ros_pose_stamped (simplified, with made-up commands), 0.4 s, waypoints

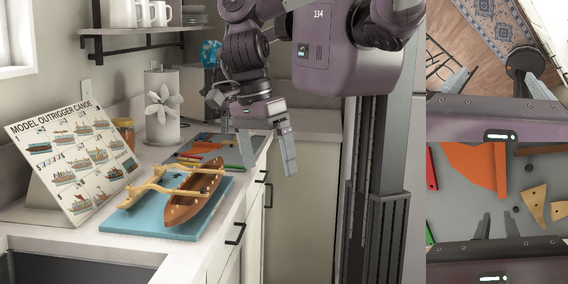R 152 -559 81, 0 1 -100, -56 -83 -1, 25. L 425 348 234, -18 12 -98, 19 -97 -16, 110. Base. Camera 803 1086 487, -33 -91 -25, -94 34 0
right_pose: {position: {x: 0.1516, y: -0.5586, z: 0.0809}, orientation: {x: -0.956, y: 0.294, z: 0.000, w: 0.003}}
right_gripper: {position: 0.0250}
left_pose: {position: {x: 0.4249, y: 0.3476, z: 0.2335}, orientation: {x: -0.988, y: -0.104, z: 0.085, w: 0.071}}
left_gripper: {position: 0.1100}
base: {forward: 0.0000, left: 0.0000, turn_left: 0.000}

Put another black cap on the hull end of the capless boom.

right_pose: {position: {x: 0.1121, y: -0.5889, z: 0.0540}, orientation: {x: -0.955, y: 0.298, z: 0.001, w: -0.001}}
left_pose: {position: {x: 0.4253, y: 0.3477, z: 0.2334}, orientation: {x: -0.988, y: -0.104, z: 0.085, w: 0.070}}
base: {forward: -0.0001, left: 0.0000, turn_left: 0.000}
